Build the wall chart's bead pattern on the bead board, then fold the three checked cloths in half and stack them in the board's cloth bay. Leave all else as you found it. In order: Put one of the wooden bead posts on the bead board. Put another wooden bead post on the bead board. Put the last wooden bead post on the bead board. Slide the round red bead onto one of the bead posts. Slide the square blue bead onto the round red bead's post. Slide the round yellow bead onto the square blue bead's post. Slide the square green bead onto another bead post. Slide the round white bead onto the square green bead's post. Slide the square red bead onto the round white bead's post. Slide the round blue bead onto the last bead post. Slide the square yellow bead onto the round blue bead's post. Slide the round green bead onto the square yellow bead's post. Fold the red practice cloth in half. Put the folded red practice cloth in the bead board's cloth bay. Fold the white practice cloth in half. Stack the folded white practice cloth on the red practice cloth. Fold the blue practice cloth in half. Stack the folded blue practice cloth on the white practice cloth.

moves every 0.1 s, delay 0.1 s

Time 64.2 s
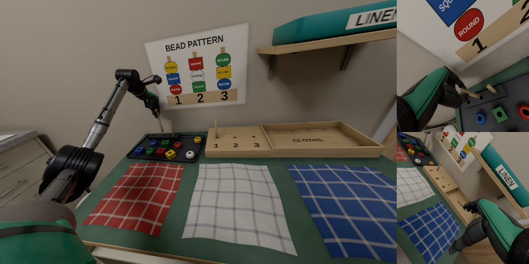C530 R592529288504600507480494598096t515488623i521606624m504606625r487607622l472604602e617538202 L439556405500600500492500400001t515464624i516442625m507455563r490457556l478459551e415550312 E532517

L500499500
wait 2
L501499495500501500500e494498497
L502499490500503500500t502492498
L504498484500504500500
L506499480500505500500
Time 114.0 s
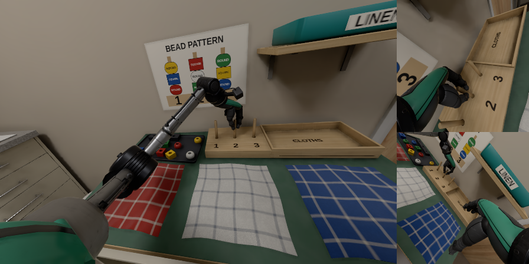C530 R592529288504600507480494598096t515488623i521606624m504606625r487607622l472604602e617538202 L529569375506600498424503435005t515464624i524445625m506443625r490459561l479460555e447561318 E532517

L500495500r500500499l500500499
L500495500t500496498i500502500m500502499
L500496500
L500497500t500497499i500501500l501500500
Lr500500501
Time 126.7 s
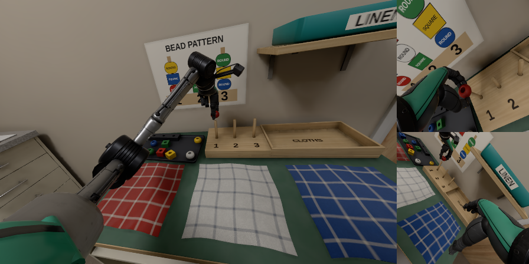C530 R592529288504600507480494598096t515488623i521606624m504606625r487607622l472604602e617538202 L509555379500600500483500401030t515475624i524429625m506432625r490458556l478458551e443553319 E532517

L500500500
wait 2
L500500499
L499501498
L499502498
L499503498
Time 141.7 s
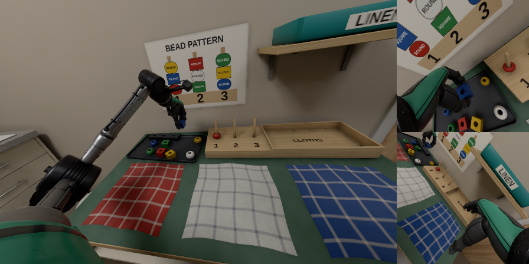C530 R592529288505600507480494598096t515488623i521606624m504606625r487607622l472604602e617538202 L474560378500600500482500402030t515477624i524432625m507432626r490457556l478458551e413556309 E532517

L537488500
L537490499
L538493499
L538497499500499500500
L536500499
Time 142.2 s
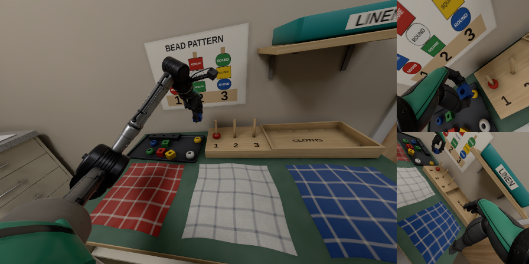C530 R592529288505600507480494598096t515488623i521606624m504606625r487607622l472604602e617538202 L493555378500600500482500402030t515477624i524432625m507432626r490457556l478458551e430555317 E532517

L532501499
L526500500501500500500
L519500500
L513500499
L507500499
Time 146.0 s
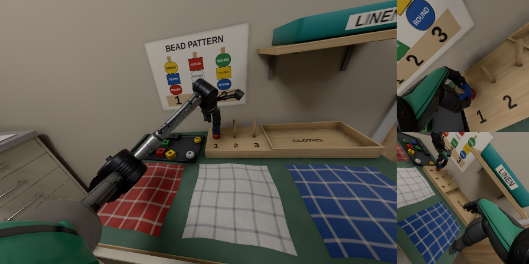C530 R592529288504600507480494598096t515488623i521606624m504606625r487607622l472604602e617538202 L510573379500600500483500402030t516477624i524432625m506432625r490457556l478458551e439562316 E532517

hold
hold
Lt500493499i500503499m500504499
Lt500498500i500501500m500501500
Lt500501500i500499500m500499500
Lt500501500i500498500m500499500
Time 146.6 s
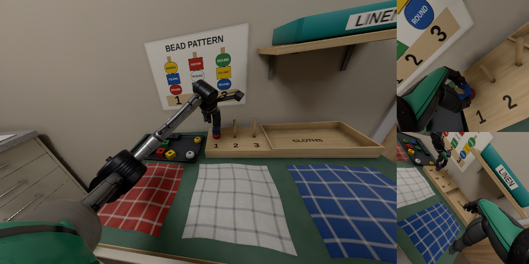C530 R592529288504600507480494598096t515488623i521606624m504606625r487607622l472604602e617538202 L510573379500600500483500402031t515477624i524432625m506432626r490457556l478458551e439562316 E532517

Lt500502500i500498500m500498500
Lt500502500i500497500m500497500
Lt500505500i500494500m500493500r500501502l500501501
Li500494500m500493500r500503503
Lr500502506l501502505
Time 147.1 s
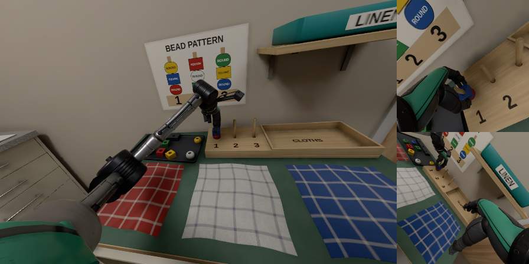C530 R592529288504600507480494598096t515488623i521606624m504606625r487607622l472604602e617538202 L510573379500600500483500402038t515480624i524427625m506427626r490458556l478458551e439562316 E532517

Lr500501504l501501504
Lr500500503l501501506
Lr500500502
Lr500500502l500501504
Lr500500502l500500502
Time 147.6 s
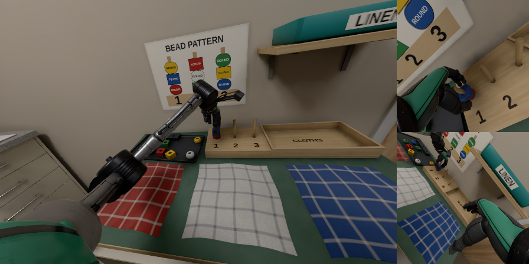C530 R592529288504600507480494598096t515488623i521606624m504606625r487607622l472604602e617538202 L510573379500600500483500402046t515484624i524423625m506422626r490460562l479461557e439562316 E532517

Lr500500502
Lr500500502
Lr500500502
hold
L500495499
L500489500
L500481500
L500476500
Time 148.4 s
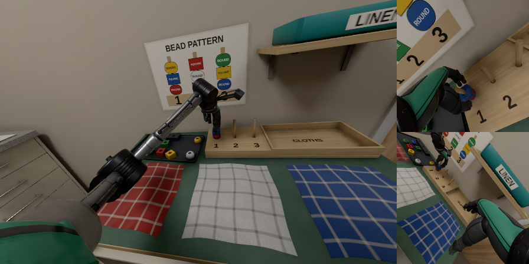C530 R592529288504600507480494598096t515488623i521606624m504606625r487607622l472604602e617538202 L510571379500600500483500402046t515484624i524423625m506422626r490460566l478461560e439562316 E532517

L499469500
L496466501
L488471504
L479480508
L469491513
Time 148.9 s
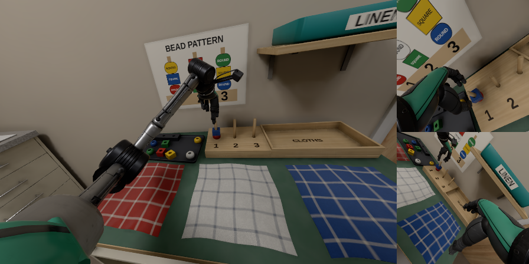C530 R592529288504600507480494598096t515488623i521606624m504606625r487607622l472604602e616538202 L508557379500600500483500402046t515484624i524423625m506422626r490460566l478461560e442555319 E532517

L465499514
L467511513500501500500
L474521510e475507493
L480530508
L485534506
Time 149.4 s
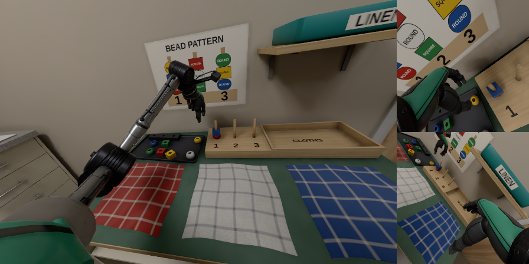C530 R592529288504600507480494598096t515488623i521606624m504606625r487607622l472604602e617538202 L494558385500600500482500402046t515484624i524423625m506422626r490460566l478461560e432556317 E532517

L489532504
L491527503
L493520502
L495513501
L498506500
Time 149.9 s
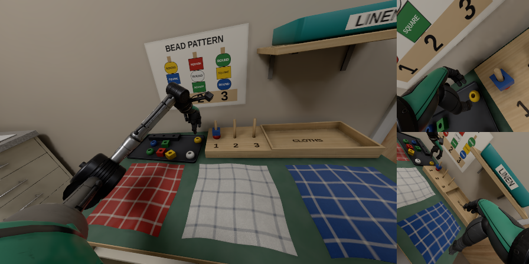C530 R592529288504600507480494598096t515488623i521606624m504606625r487607622l472604602e617538202 L487574388500600500482500402046t515484624i524423625m506422626r490460566l478461560e424561313 E532517

L499502500
hold
hold
L500504500
L500509500
L500516500
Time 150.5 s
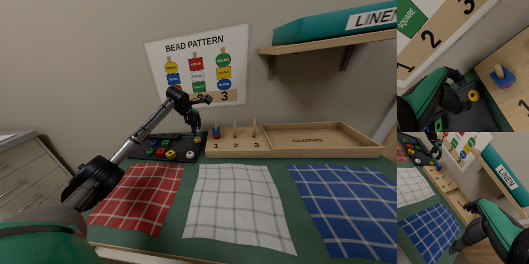C530 R592529288504600507480494598096t515488623i521606624m504606625r487607622l472604602e617538202 L486576388500600500482500402046t515484624i524423625m506422626r490460566l478461560e423562312 E532517

L500520500
L500523500
L500523500
L500518500
L499512500
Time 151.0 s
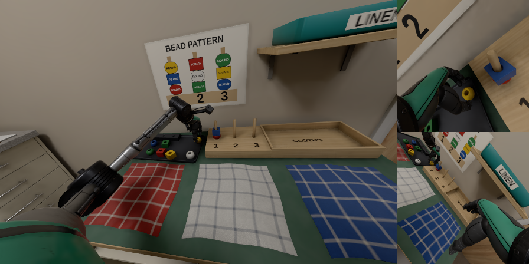C530 R592529288504600507480494598096t515488623i521606624m504606625r487607622l472604602e617538202 L487586388500600500482500402046t515484624i524423625m506422626r490460566l478461560e422566310 E532517

L499506499
L500502499
hold
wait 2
Lt500497500i500503500m500504500
Lt500495500i500505500m500506500
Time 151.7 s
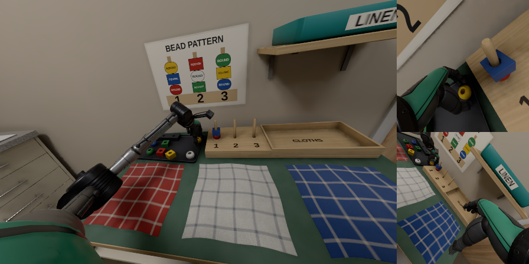C530 R592529288504600507480494598096t515488623i521606624m504606625r487607622l472604602e617538202 L487590388500600500482500402046t515484624i524423625m506423626r490460566l478461560e421567309 E532517

Lt500495500
Lt500495500i500505500m500506500
Lt500496500i500505500m500506500
Lt500496500i500505500m500506500
Lt499500500i500505500m500501499
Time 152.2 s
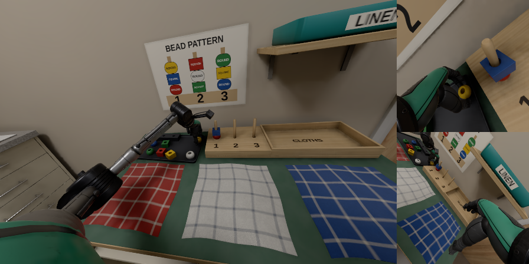C530 R592529288504600507480494598096t515488623i521606624m504606625r487607622l472604602e617538202 L487589388500600500482500402034t515478625i524429625m506430626r490460566l478461560e421567309 E532517

Lt500497499i499501500m500502499
Lt500492498i499501499m500504498r500500498l501500498
Lt501489498i499502499m500505499r500500497
Lt501492499m500504499l501500497
Lm500505499r500500497
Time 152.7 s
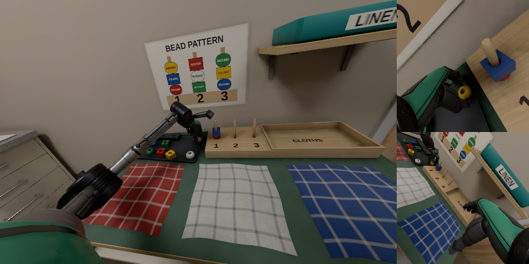C530 R592529288504600507480494598096t515488623i521606624m504606625r487607622l472604602e617538202 L487589388500600500482500402031t515477624i523431625m506432625r490460565l479461559e421567309 E532517

Lt500492499r500500497l500500498
Ll500500498
Lr500500497l500500498
Li500504499l500499498
Lm500505498r500499497l500499498
Lt500491498l500499498
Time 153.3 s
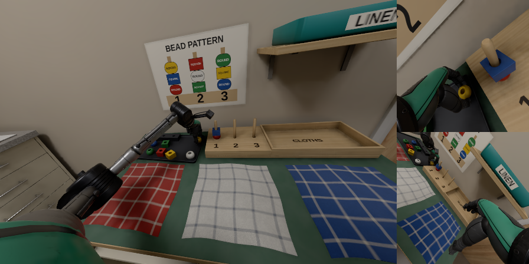C530 R592529288504600507480494598096t515488623i521606624m504606625r487607622l472604602e617538202 L487589388500600500482500402030t515477625i524431625m506432626r490460560l479460554e421567309 E532517

Ll500499498
L500499500r500499499
L500495500
L500490500
L500483500r499499499l500499499
L500477500
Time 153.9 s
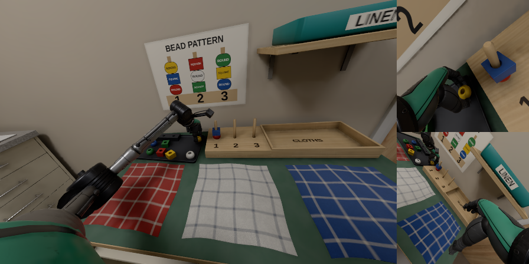C530 R592529288504600507480494598096t515488623i521606624m504606625r487607622l472604602e617538202 L487588388500600500482500402030t515477624i524432625m506432625r490459557l478459552e422566310 E532517

L502469499
L504464498
L506461497e511484510
L508461497e513483511
L510461497
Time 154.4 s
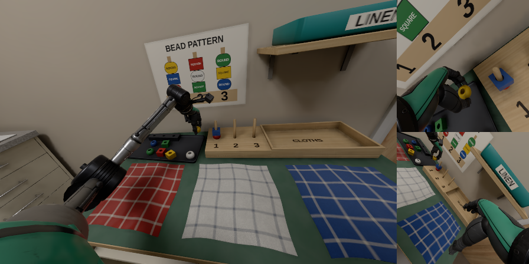C530 R592529288504600507480494598096t515488623i521606624m504606625r487607622l472604602e617538202 L488572387500600500482500402030t515477624i524432625m506432625r490458556l478458551e425561313 E532517

L511463496
L515468494
L520476491500499500500
L527488489
L531496487
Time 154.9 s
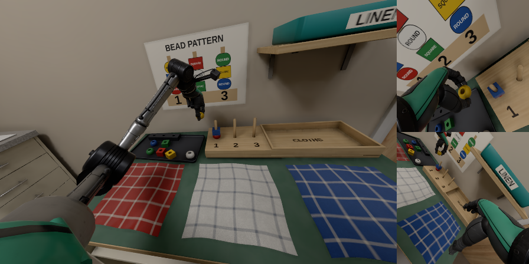C530 R592529287504600507480494598096t515488623i521606624m504606625r487607622l472604602e617538202 L495555385500600500482500402030t515477624i524432625m506432625r490458556l478458551e434554318 E532517

L530500488
L526500489
L518500492
L512501494
L506500497
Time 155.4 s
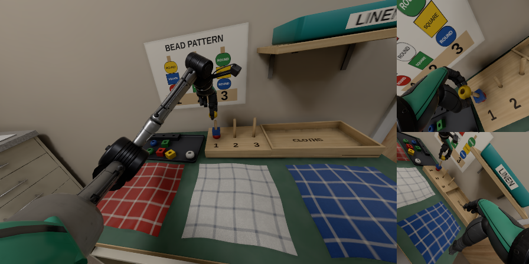C530 R592529287504600507480494598096t515488623i521606624m504606625r487607622l472604602e616538202 L507555380500600500483500402030t515477624i524432625m506432625r490458556l478458551e443554319 E532517

hold
L500499500
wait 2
L500501500
L500502500
L500503500
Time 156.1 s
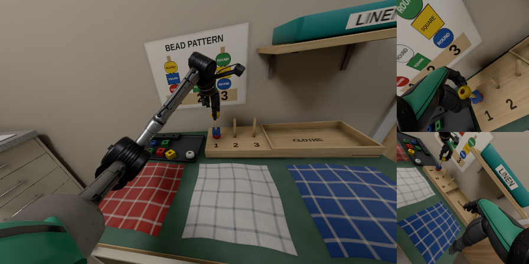C530 R592529287504600507480494598096t515488623i521606624m504606625r487607622l472604602e616538202 L510555379500600500483500402030t515477624i524432625m506432625r490458556l478458551e444554319 E532517

L500503500500499500500
L499504500
L500505499
L500506500
L500506500
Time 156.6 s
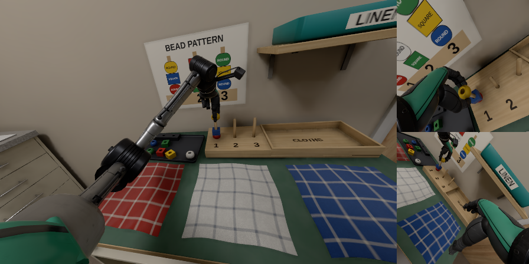C530 R592529287504600507480494598096t515488623i521606624m504606625r487607622l472604602e617538202 L510557379500600500483500401030t515477624i524432625m506432625r490458556l478458551e444555319 E532517

L499506500
L499507499
L500508499
L500509500
L500510500
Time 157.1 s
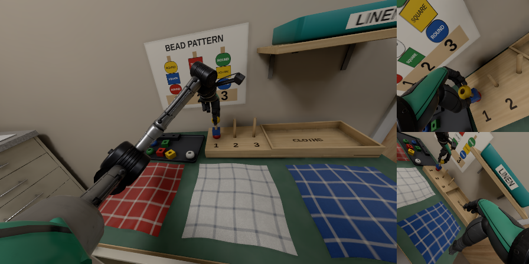C530 R592529287504600507480494598096t515488623i521606624m504606625r487607622l472604602e617538202 L510561379500600500483500401030t515477624i524432625m506432625r490458556l478458551e443557318 E532517

L500512500
L500511499
L500509500e495502499
L500506500
hold
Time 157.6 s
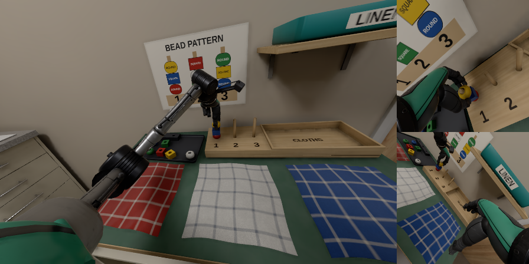C530 R592529287504600507480494598096t515488623i521606624m504606625r487607622l472604602e617538202 L510567379500600500483500401030t515477624i524432625m506432625r490458556l478458551e441559317 E532517

hold
hold
Lt500495499i500502499m500502499
Lt499500500i500501500m500501500
Lt500501500i500499500m500499500
Lt500502500i500498500m500498500
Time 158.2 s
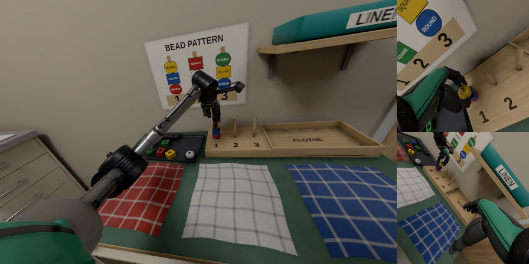C530 R592529287504600507480494598096t515488623i521606624m504606625r487607622l472604602e617538202 L510567379500600500483500401032t515478625i524432625m506431626r490458556l478458551e441559317 E532517

Lt500502500i500497500m500497500
Lt500503500i500497500m500497500
Lt500505500i500494500m500493500r500501504l501502502
Lt500504500l500501502
Lt500502500r501503504l500501504
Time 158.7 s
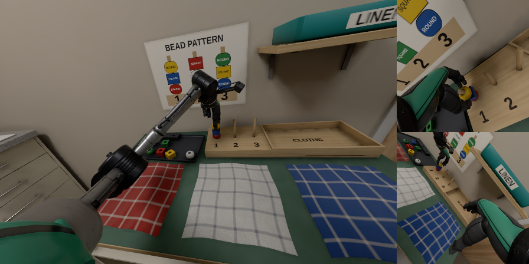C530 R592529287504600507480494598096t515488623i521606624m504606625r487607622l472604602e617538202 L510567379500600500483500401042t515483625i524426625m506425626r490459558l478459552e441559317 E532517

Li500498501r500501505l500501503
Ll501503504
Lr500499503l501502503
Lr500500502l501501504
Lr500500502l501500502
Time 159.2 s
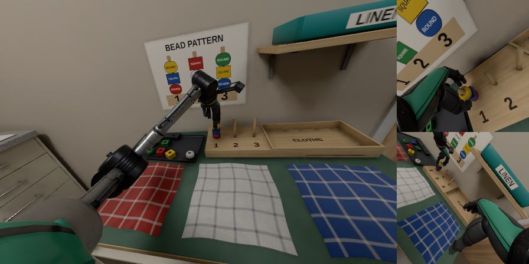C530 R592529287504600507480494598096t515488623i521606624m504606625r487607622l472604602e617538202 L510567379500600500483500401046t515484625i524423626m506423626r490460564l479462557e441559317 E532517

hold
Ll500499501
hold
L500497500t500497499i499503499m500502499
L500492500t501492499i499505499m500504499r500499498l500500498
L500486499t500498500i500502500m500501500r500499500l500501500
L499479499t500495500i500503500m500502500r500500499l500500499
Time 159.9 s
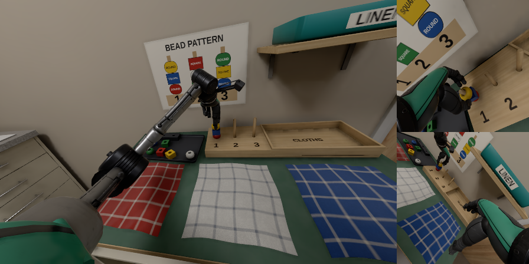C530 R592529287504600507480494598096t515488623i521606624m504606625r487607622l472604602e617538202 L510565379500600500483500401038t515479624i523426625m506425625r490460565l479461559e441559317 E532517

L496476500t500503500i500498500m500499500r500500501l500500501
L490476501t500502500
L480481503500499500500r500500501
L469489505500498500500
L462497505500497500500
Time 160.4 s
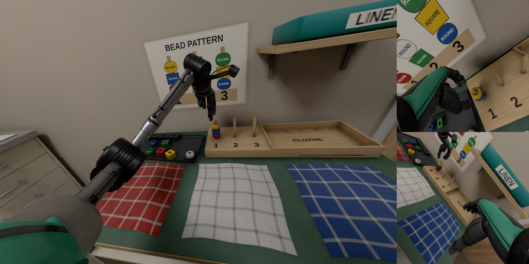C530 R592529287504600507480494598096t515488623i521606624m504606625r487607622l472604602e616538202 L504555379500600500484500401041t515481624i523425625m506425625r490460566l478461560e441554319 E532517

L460503505
L461508505500498500500
L462512506
L462515505499499500500e468502488
L462516505499499500500
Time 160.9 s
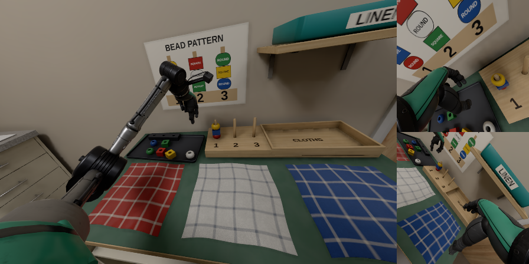C530 R592529287504600507480494598096t515488623i521606624m504606625r487607622l472604602e617538202 L485558382500600500487500401041t515481624i523425625m506425625r490460566l478461560e427556315 E532517

L462516505500499500500
L462517505500499500500
L462516505500498500500
L462516505
L463516505
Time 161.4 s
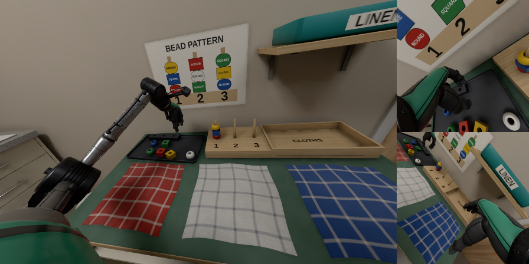C530 R592529288504600507480494598096t515488623i521606624m504606625r487607622l472604602e617538202 L466567385501600500490500401041t515481624i523425625m506425625r490460566l478461560e411557307 E532517

L463515505500499500500
L466514504
L471512503
L478509503500499501500e485487489
L484506502e490489493
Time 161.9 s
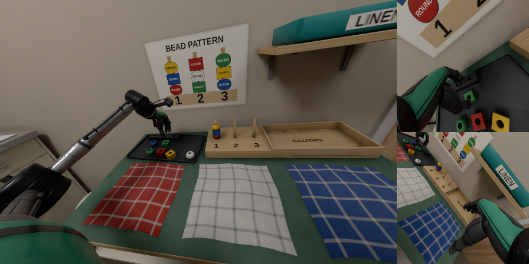C530 R592529288504600507480494598096t515488623i521606624m504606625r487607622l472604602e617538202 L449574387500600500491500400041t515481624i523425625m506425625r490460566l478461560e398553299 E532517

L491503501
L496501500
L499500500
hold
hold
hold
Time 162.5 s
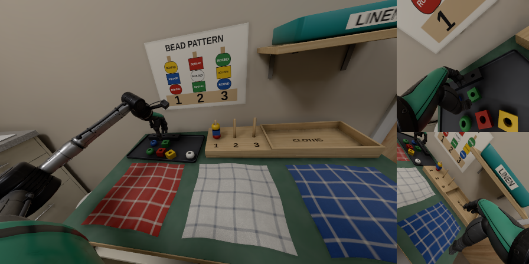C530 R592529288504600507480494598096t515488623i521606624m504606625r487607622l472604602e617538202 L446575388500600500492500400041t515481624i523425625m506425625r490460566l478461560e395550297 E532517

L500504500
L500509500500499500500
L501516500500498500500
L501520500500497500500
L501523500
L500522500
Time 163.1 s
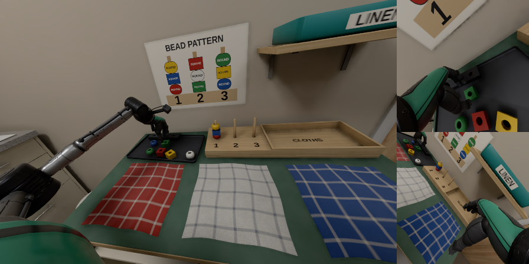C530 R592529288504600507480494598096t515488623i521606624m504606625r487607622l472604602e617538202 L446581388500600500494500400041t515481624i523425625m506425625r490460566l478461560e395551296 E532517

L500518500
L500513500
L500509499
Lm500500501
hold
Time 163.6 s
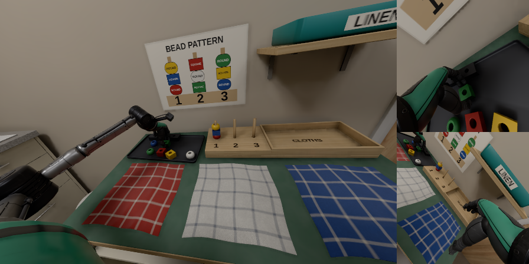C530 R592529288504600508480493598096t515488623i521606624m504606625r487607622l472604602e616538202 L446587388500600502495502400041t515481624i523425625m506425624r490460566l478461560e394551296 E532517

hold
Lt500498500i500502500m500501501
Lt500496500i500504500m500503501
Lt500496500i500504500
Lt500496500i500504500m500504500
Lt500497500i500504500m500505500
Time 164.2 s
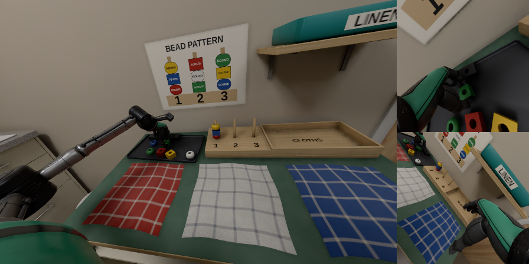C530 R592529288504600508480493598096t515488623i521606624m504606625r487607622l472604602e616538202 L446587388500600502495502400036t515478624i523428625m506425625r490460566l478461560e394551295 E532517

Lt500497500i500504500m500504500
Lt500501500i500499500m500498501
Lt500495499i500501500m500499500r500500499l501500499
Lt500491498i500502499m500500499r500500497l501500497
Li500504499m500501499
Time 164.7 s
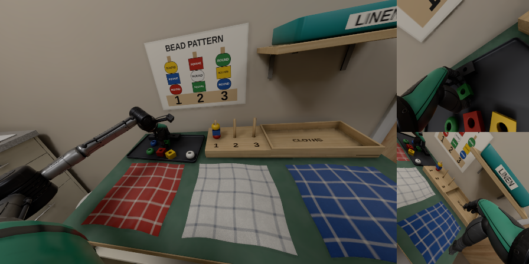C530 R592529287504600507480494598096t515488623i521606624m504606625r487607622l472604602e617538202 L446589388500600500495500400032t515477624i524430625m506431625r490460565l479461559e394551295 E532517

Lt500491498m500502499r500500497
Lt501492499m500502500r500500497l501500497
hold
Lr500500497
Lr500500497l500500498
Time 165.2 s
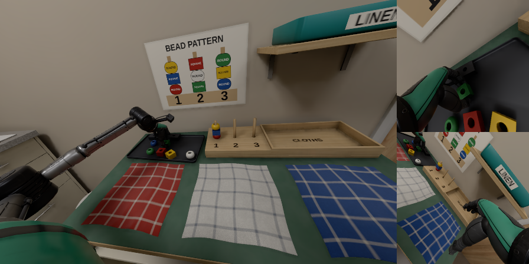C530 R592529288504600507480494598096t515488623i521606624m504606625r487607622l472604602e617538202 L446589388500600500495500400030t515476624i524431625m506431625r490460561l479461555e394551295 E532517

hold
hold
L500497501r500499498l500499498
L500492501
L500483501
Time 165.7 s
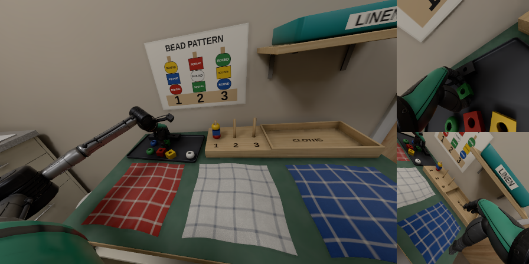C530 R592529288504600507480494598096t515488623i521606624m504606625r487607622l472604602e617538202 L446588388500600500495500400030t515476624i524431625m506431625r490460558l479460552e394551295 E532517

L501477500m500503499r499499499l500499499
L507473498500502499500
L514474497500505500500
L523476497500508500500t500495499i499503500m500502500r500498500l500499500
L530479496500510500500r500499501l500500501
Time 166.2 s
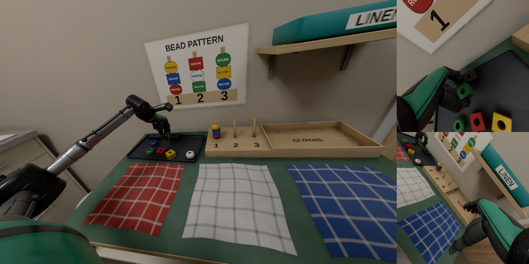C530 R592529288504600507480494598096t515488623i521606624m504606625r487607622l472604602e617538202 L450577387500600500490500400030t515476624i524430625m506431625r490459556l478459551e397552297 E532517

L533481495500510500500
L534482495500511500500r500500501l501501502
L535482495500511500500
L535482495500511500500
L534482494500511500500
